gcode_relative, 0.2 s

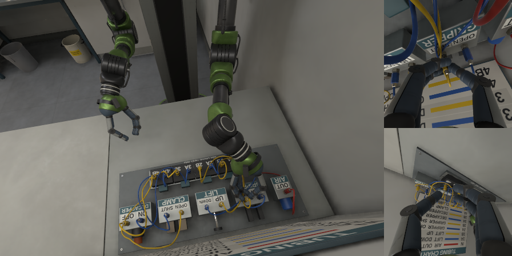R 483 -218 145, 65 25 -72, -58 78 -26, 21, tips 0 -20 146, 12 18 147, -12 19 147. L 748 139 97, 64 1 -77, 31 91 27, 1, tips 0 9 143, 12 -2 143, -12 -17 147. Base. Camera 813 -20 707, -48 4 -87, 17 98 -5

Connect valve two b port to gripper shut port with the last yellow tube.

T2 G91 G1 X1.2 Y0.4 Z4.9 A-0.4 B4.4 C0.2 S19.2
T2 M100 (thumb) 0.0 5.3 0.6
T2 M100 (index) 0.0 -6.5 1.6
T2 M100 (middle) 0.0 -1.1 -0.4
